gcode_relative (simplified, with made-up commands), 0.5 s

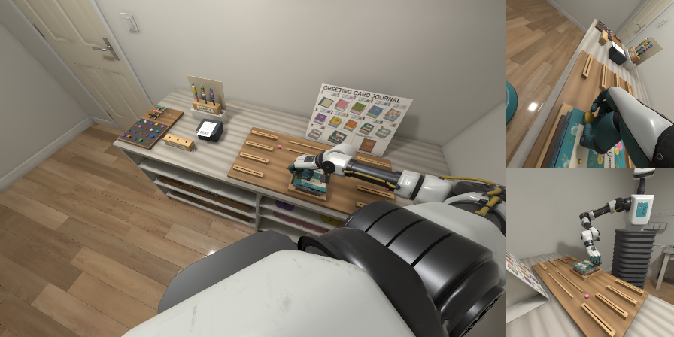R 336 -396 85, 0 -1 -100, 81 58 0, 14, tips 17 27 107, 17 67 107, 7 44 74, -10 40 66, -21 39 60. Base. Head -25 55. Camera 56 -37 733, 52 -24 -82, -42 -91 0

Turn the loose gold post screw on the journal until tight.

G91 G1 X0.7 Y3.7 Z0.6 A0.0 B-0.2 C37.5 S13.8
